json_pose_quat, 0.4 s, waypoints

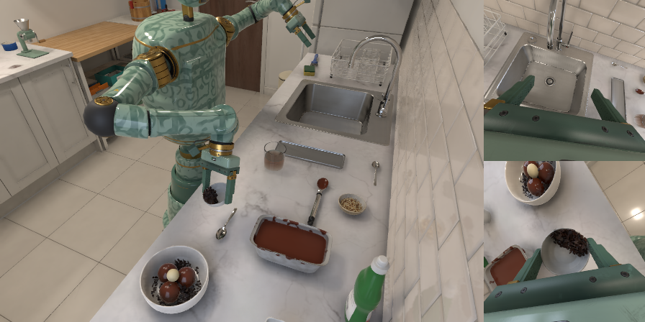R 378 -444 116, 7 -41 -91, -93 30 -20, 84. L 417 381 330, 71 6 -70, 8 -100 0, 110. Base. Camera 687 -973 716, -31 72 -62, 91 40 0
{"right": {"position": [0.378, -0.444, 0.116], "rotation": [0.092, 0.561, -0.800, 0.191], "gripper": 0.084}, "left": {"position": [0.417, 0.381, 0.330], "rotation": [0.017, -0.922, -0.038, -0.386], "gripper": 0.110}, "base": [0.000, 0.000, 0.000]}

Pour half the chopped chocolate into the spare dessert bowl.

{"right": {"position": [0.356, -0.348, 0.101], "rotation": [0.185, 0.569, -0.780, 0.183], "gripper": 0.079}}
